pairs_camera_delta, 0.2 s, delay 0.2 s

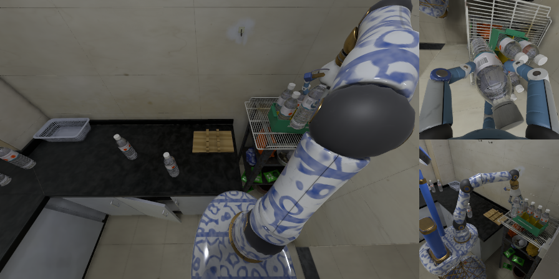R 405 -160 534, 10 41 91, 39 -85 35, 56, tips 0 -35 147, 33 19 146, -31 17 146. Base. Head 0 52. Camera 850, 0 -62 -78

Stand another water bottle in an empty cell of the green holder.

position x=-1 y=-1 z=-2 grip=-14 thumb thumb_x=+0 thumb_y=+13 thumb_z=-4 index index_x=-14 index_y=-8 index_z=-4 middle middle_x=+13 middle_y=-7 middle_z=-4 | base forward=+0 left=-63 turn_left=-0.2 | head pan=-0.1 tilt=-0.1
